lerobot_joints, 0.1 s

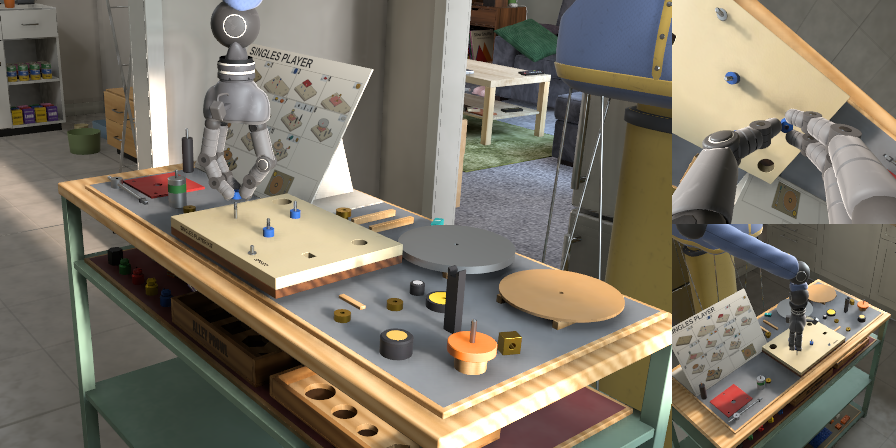R joints 106 36 -131 93 -59 11 -155, 822 -298 107, 0 0 -100, 52 -86 0, 4, tips 0 -15 177, 15 11 178, -15 13 178. Torso joints 820. Base. Camera 1512 808 500, -60 -73 -33, -78 62 3
{"j1.pos": 106.4, "j2.pos": 35.5, "j3.pos": -130.5, "j4.pos": 93.1, "j5.pos": -58.8, "j6.pos": 11.4, "j7.pos": -155.1, "grip.pos": 3, "thumb_x.pos": 0.0, "thumb_y.pos": -14.6, "thumb_z.pos": 176.7, "index_x.pos": 15.2, "index_y.pos": 10.8, "index_z.pos": 177.7, "middle_x.pos": -15.2, "middle_y.pos": 13.3, "middle_z.pos": 177.7, "t1.pos": 820.5, "forward.pos": 0.0, "left.pos": 0.0, "turn_left.pos": 0.0}

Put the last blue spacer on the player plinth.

{"j1.pos": 105.4, "j2.pos": 35.1, "j3.pos": -130.5, "j4.pos": 92.2, "j5.pos": -58.2, "j6.pos": 11.0, "j7.pos": -155.3, "grip.pos": 0, "thumb_x.pos": 0.0, "thumb_y.pos": -9.4, "thumb_z.pos": 174.3, "index_x.pos": 15.2, "index_y.pos": 8.0, "index_z.pos": 176.7, "middle_x.pos": -15.2, "middle_y.pos": 8.7, "middle_z.pos": 176.0, "t1.pos": 820.5, "forward.pos": 0.0, "left.pos": 0.0, "turn_left.pos": 0.0}
